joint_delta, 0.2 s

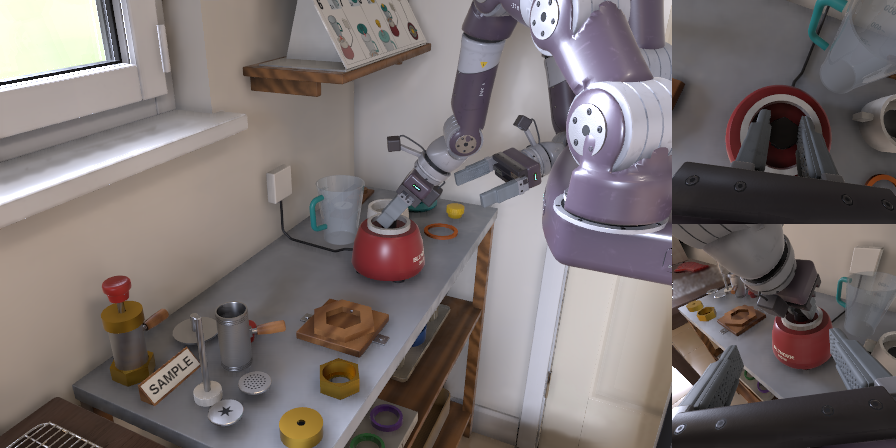R joints 47 18 78 107 -83 -75 152, 308 -141 170, 70 65 -29, 70 -71 7, 94. L joints -45 44 22 101 72 -31 158, 454 -56 116, 60 8 -80, 14 -99 0, 30. Torso joints 737. Base. Camera 63 918 575, 42 -81 -41, -89 -46 -2

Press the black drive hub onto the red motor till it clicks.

R501500501500499500498500 L500495498505504503494470 B500500500
